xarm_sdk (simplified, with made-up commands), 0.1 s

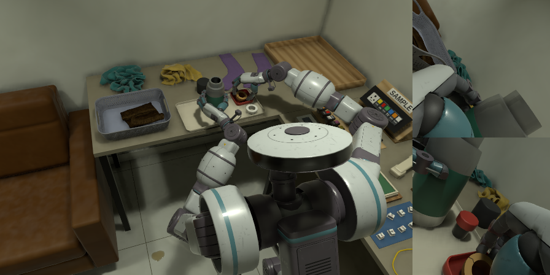R 903 -186 845, 17 19 -97, 64 72 25, 53, tips 21 20 153, 30 93 155, 6 93 154. L 845 -19 919, 92 -40 0, -40 -92 -2, 78, tips 26 -10 154, 31 -109 155, 6 -108 154. Base. Camera -271 370 1890, 65 -20 -73, -28 -96 2
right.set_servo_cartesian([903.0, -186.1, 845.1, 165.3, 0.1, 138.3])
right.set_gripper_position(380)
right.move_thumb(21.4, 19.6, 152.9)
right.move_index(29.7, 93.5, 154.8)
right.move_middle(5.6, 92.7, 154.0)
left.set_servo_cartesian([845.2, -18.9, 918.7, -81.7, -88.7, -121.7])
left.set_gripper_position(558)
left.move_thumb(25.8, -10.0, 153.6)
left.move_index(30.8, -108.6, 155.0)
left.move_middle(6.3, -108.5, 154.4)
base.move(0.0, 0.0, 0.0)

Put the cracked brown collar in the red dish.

right.set_servo_cartesian([904.1, -186.1, 844.0, 165.4, 0.0, 138.3])
right.move_thumb(21.6, 20.6, 152.9)
right.move_index(29.7, 94.1, 154.7)
right.move_middle(5.6, 93.5, 153.9)
left.set_servo_cartesian([846.5, -19.1, 911.4, -127.5, -89.4, -76.0])
left.set_gripper_position(453)
left.move_thumb(25.6, -60.0, 142.7)
left.move_index(29.3, -76.3, 151.4)
left.move_middle(5.8, -90.0, 151.5)
base.move(0.1, 0.2, 0.0)
